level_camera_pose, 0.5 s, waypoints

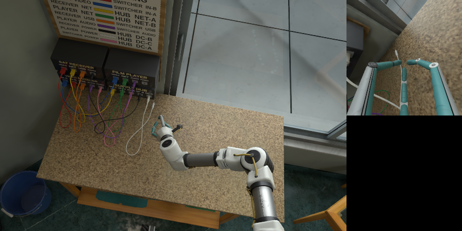R 45 1359 633, -15 64 75, 12 77 -63, 17, tips 0 -15 200, 13 8 199, -13 8 199. Base. Camera 1419, 8 89 44, 100 -8 0
R511840408485564575512577437017t500500500i500500500m500500500 B500500500

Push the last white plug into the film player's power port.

R504846420485564575512577437017t500501500
